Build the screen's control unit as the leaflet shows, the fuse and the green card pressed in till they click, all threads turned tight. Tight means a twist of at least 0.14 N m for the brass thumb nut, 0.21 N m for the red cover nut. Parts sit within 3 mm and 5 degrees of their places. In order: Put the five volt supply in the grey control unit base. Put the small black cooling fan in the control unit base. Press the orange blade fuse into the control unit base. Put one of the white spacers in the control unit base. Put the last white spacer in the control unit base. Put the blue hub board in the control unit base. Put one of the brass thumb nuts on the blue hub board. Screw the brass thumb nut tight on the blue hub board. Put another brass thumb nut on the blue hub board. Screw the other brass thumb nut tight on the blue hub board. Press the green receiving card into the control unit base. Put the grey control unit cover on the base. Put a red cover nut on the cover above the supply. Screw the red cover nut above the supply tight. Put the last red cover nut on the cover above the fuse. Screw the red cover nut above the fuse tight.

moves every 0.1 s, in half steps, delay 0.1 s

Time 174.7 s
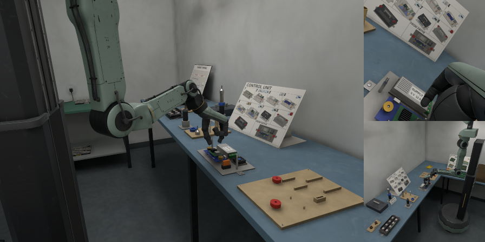C515 R532588490502600500596499529014t520533649i521579650m508552590r487548580e450538410

R500430500t500492500i499508500
R500418500t500490500i499510500
R501422502t500489500i499511500
R501438502t500489500i500511500
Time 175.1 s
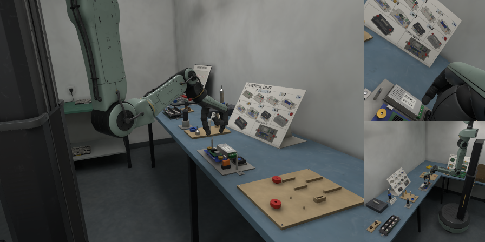C515 R532574490502600500596498529025t520526649i520587650m508552590r487548580e451538411

R500466500t500488500i500511500
R500488500t500488500i500511500
Rt500488500i500511500
Rt500489500i500511500
